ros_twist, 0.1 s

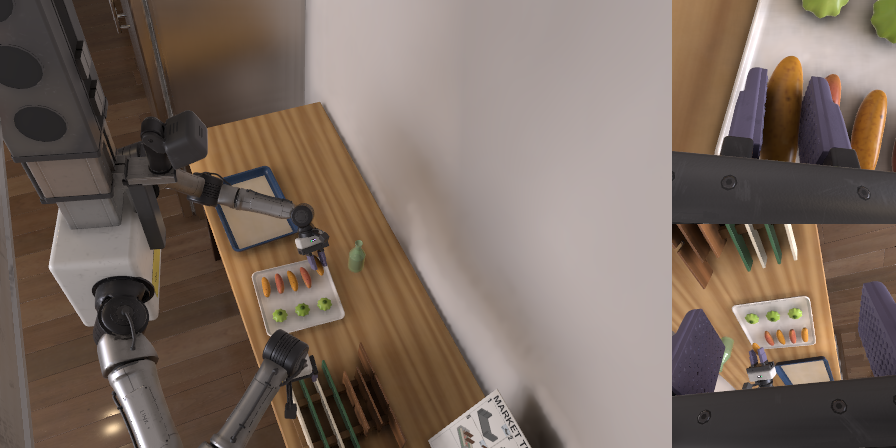R 396 -347 1279, 5 7 -100, -99 -14 -6, 94. L 535 175 933, 23 -72 -66, -95 -31 0, 25. Base. Camera 361 -870 2579, 12 59 -80, 99 -14 5

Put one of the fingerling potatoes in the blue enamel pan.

right_twist: {linear: {x: 0.000, y: 0.000, z: 0.000}, angular: {x: 0.00, y: 0.00, z: 0.00}}
right_gripper: {position: 0.094}
left_twist: {linear: {x: -0.080, y: 0.183, z: 0.020}, angular: {x: -0.02, y: 0.00, z: 0.57}}
left_gripper: {position: 0.000}
cmd_vel: {linear: {x: 0.000, y: 0.000}, angular: {z: 0.00}}
